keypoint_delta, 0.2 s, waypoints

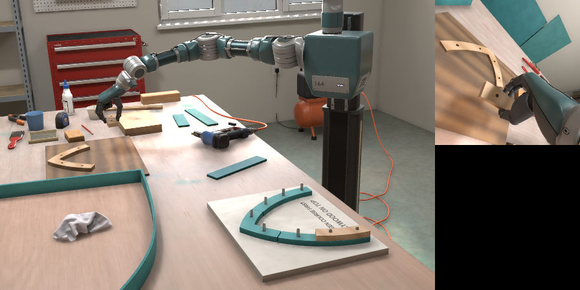R -435 554 1975, -7 99 15, -97 -4 -24, 30, tips 14 20 124, 24 65 125, 6 65 125, -10 41 57, -21 40 52. Base. Camera 684, -1 32 95, 100 4 0

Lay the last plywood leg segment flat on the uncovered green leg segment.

R541501464489499493517500505t503528492i498488496m500488495r499501499l500500500 B500500500
